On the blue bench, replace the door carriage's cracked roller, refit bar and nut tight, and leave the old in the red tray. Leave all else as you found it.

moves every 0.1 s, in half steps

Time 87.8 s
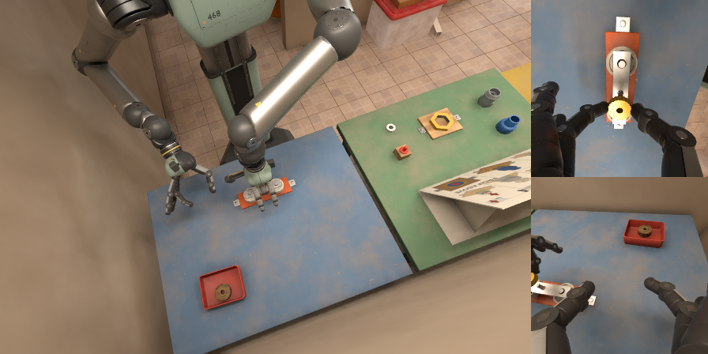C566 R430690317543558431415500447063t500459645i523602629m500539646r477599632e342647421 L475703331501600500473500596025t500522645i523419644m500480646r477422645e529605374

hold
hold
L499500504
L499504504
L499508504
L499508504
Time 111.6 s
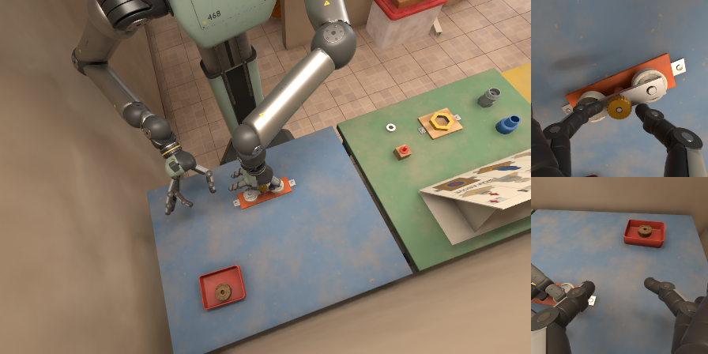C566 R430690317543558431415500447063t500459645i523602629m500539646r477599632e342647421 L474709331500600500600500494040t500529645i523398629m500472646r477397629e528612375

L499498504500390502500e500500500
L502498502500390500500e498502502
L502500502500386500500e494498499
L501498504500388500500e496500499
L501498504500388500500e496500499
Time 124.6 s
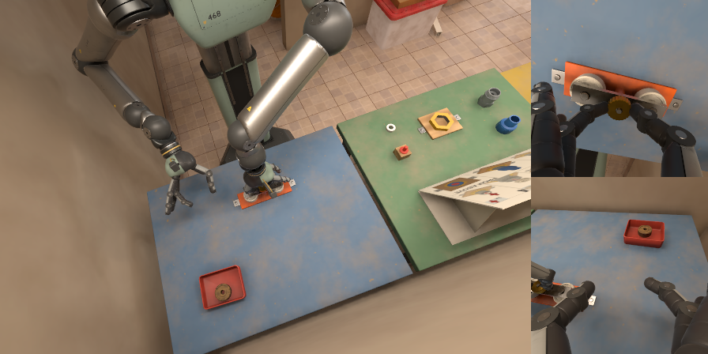C566 R430690317543558431415500447063t500459645i523602629m500539646r477599632e342647422 L475710331501600501412501453023t500521644i523413641m500480646r477423645e523600373

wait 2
Lt500473487i500499499m500540477
Lt500488496i500499500m500519493
Lt500501500m500500501
Li500499499m500499500
Lt500501500
Li500501501m500500499
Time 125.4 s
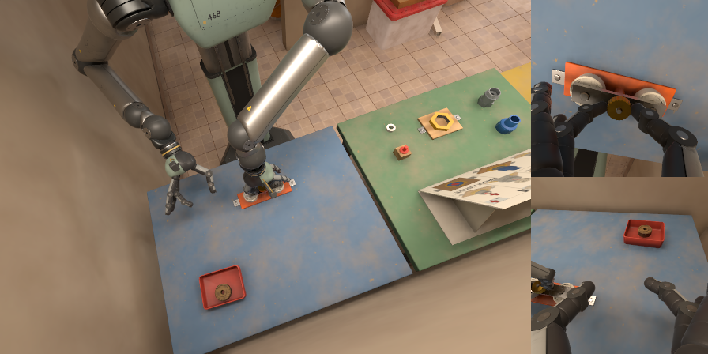C566 R430690317543558431415500447063t500459645i523602629m500539646r477599632e342647421 L475710331501600500412501453028t500523644i523413641m500477647r477423645e523600373

Lt500502500i500499500m500499500
Lt500506500i500497498m500494500r500494497
L499496504t500512500i500492494m500490500r500487493
L499492504t500514500i500494496m500488500r500486492
L499474504t500513500i500488491m500489500r500486492
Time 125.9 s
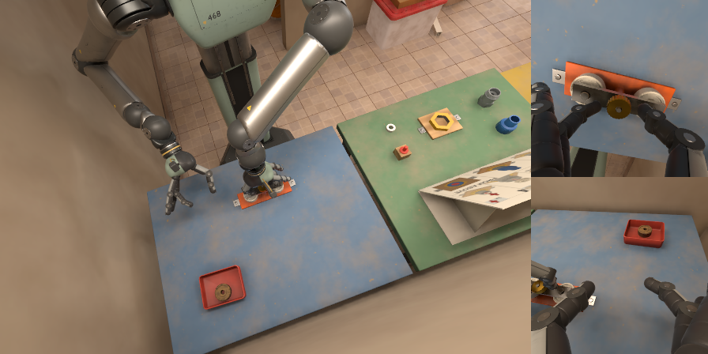C566 R430690317543558431415500447063t500459645i523602629m500539646r477599632e342647421 L475710331501600500412501453045t500532645i523410639m500469647r477413640e523599373

L505456505498500502500t500508500i500491493r500489492
Re498500500 L519442514487500514500i500494495r500490493e577454512
L535436526476502526500i500495496r500493494
L548438533468502534500i500495496r500495496
L548450535465500540500
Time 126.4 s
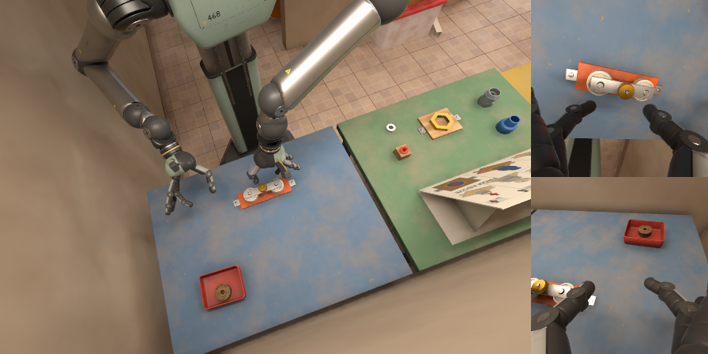C566 R430690317543558431415500447063t500459645i523602629m500539646r477599632e342647422 L482694335481597482414475456059t500539645i523398630m500462647r477400632e549589380

L546458534465500542500r500496497
L544462532465500542500
L546464534465500542500i500499499r500497498
L548466537463502539500
L546468534469502532500
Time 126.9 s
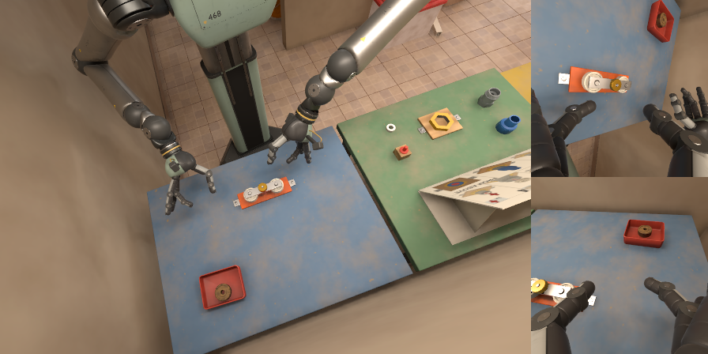C566 R430690317543558431415500447063t500459645i523602629m500539646r477599632e342647421 L494684344449573454431434471059t500540645i523399630m500462647r477397629e587598412

L543472529479500524500
L525482517487500514500i500498498
hold
L498500500500500502500
L498500500
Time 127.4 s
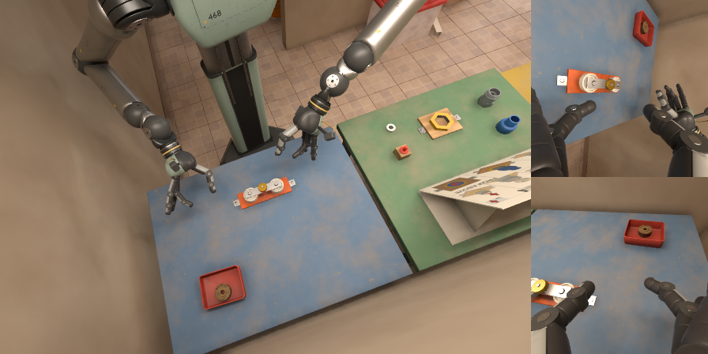C566 R430690317543558431415500447063t500459645i523602629m500539646r477599632e342647421 L498680346444564448437426477059t500540645i523399631m500462647r477398630e594601426

hold
hold
hold
hold
hold
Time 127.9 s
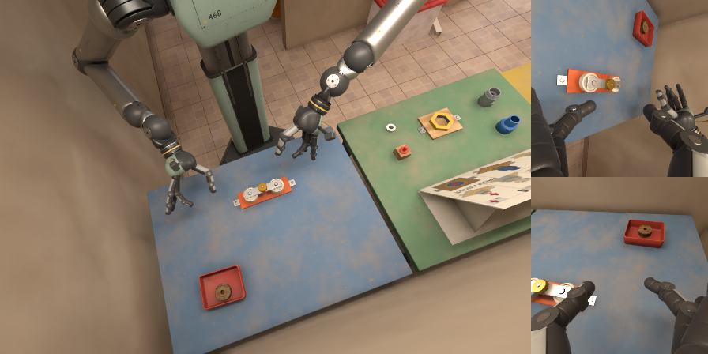C566 R430690317543558431415500447063t500459645i523602629m500539646r477599632e342647421 L498680346443564448437426477059t500540645i523399631m500462647r477398630e594602427

hold
hold
hold
hold
hold
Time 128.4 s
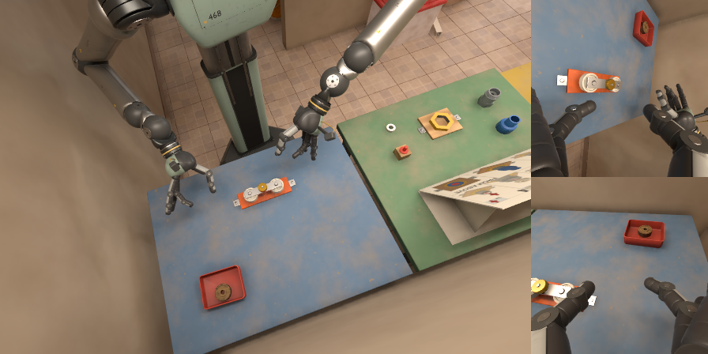C566 R430690317543558431415500447063t500459645i523602629m500539646r477599632e342647421 L498680346443564448437426477059t500540645i523399631m500462647r477398630e594602426

done
